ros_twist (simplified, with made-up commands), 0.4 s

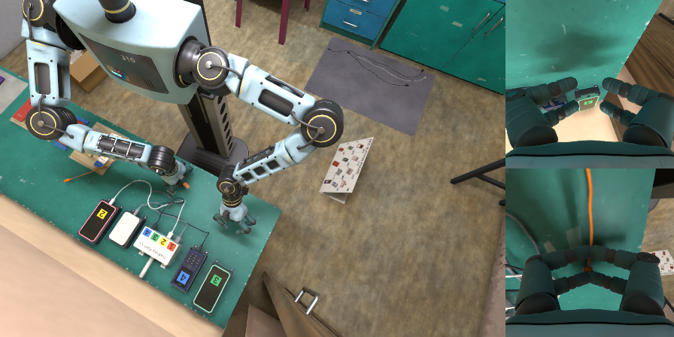R 266 106 811, 0 0 -100, -97 23 0, 0, tips 19 -4 110, 19 7 110, -19 5 105, -19 -5 105. L 361 383 868, 49 23 -84, 2 96 27, 28, tips 19 22 109, 19 -22 109, -19 -22 109, -19 22 109. Base. Camera 424 477 1774, -30 -13 -95, -38 93 -1

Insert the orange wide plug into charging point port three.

right_twist: {linear: {x: -0.002, y: -0.004, z: -0.009}, angular: {x: 0.00, y: 0.00, z: 0.00}}
right_gripper: {position: 0.000}
right_thumb: {thumb_x: 0.000, thumb_y: 0.000, thumb_z: 0.000}
right_index: {index_x: 0.000, index_y: 0.000, index_z: 0.000}
right_middle: {middle_x: 0.000, middle_y: 0.000, middle_z: 0.000}
right_ring: {ring_x: 0.000, ring_y: 0.000, ring_z: 0.000}
left_twist: {linear: {x: 0.000, y: 0.000, z: 0.000}, angular: {x: 0.00, y: 0.00, z: 0.00}}
left_gripper: {position: 0.028}
left_thumb: {thumb_x: 0.000, thumb_y: 0.000, thumb_z: 0.000}
left_index: {index_x: 0.000, index_y: 0.000, index_z: 0.000}
left_middle: {middle_x: 0.000, middle_y: 0.000, middle_z: 0.000}
left_ring: {ring_x: 0.000, ring_y: 0.000, ring_z: 0.000}
cmd_vel: {linear: {x: 0.000, y: 0.000}, angular: {z: 0.000}}
